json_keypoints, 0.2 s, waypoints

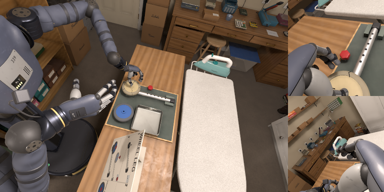R 439 -59 491, -2 96 -27, 100 4 7, 96, tips 15 -12 123, 21 106 124, 4 106 125, -13 107 122, -28 104 102. L 563 260 124, 22 -26 -94, -78 -63 -1, 49, tips 15 -14 124, 24 -79 125, 7 -79 126, -10 -40 66, -22 -39 59. Camera 576 -346 888, 5 55 -83, 99 8 11
{"right": {"points": [442.1, -174.7, 523.2, 381.6, -61.6, 487.2, 497.2, -56.7, 494.8], "thumb": [14.9, -12.0, 123.1], "index": [21.1, 105.6, 124.2], "middle": [3.9, 106.3, 125.3], "ring": [-12.5, 106.7, 121.6], "little": [-28.1, 104.3, 102.2]}, "left": {"points": [536.7, 291.5, 236.9, 536.0, 238.1, 124.0, 590.1, 281.7, 124.4], "thumb": [15.1, -14.4, 124.0], "index": [23.5, -78.8, 125.3], "middle": [6.7, -78.9, 125.5], "ring": [-9.8, -40.0, 65.8], "little": [-21.5, -38.9, 59.2]}}

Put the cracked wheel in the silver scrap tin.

{"right": {"points": [442.3, -175.3, 523.3, 381.8, -62.1, 487.3, 497.5, -57.3, 495.0]}, "left": {"points": [506.2, 290.9, 231.4, 510.2, 230.1, 122.2, 564.8, 274.1, 122.2], "thumb": [14.3, -13.6, 124.0], "middle": [6.7, -78.8, 125.6], "ring": [-9.9, -40.2, 65.2], "little": [-20.9, -39.8, 58.7]}}
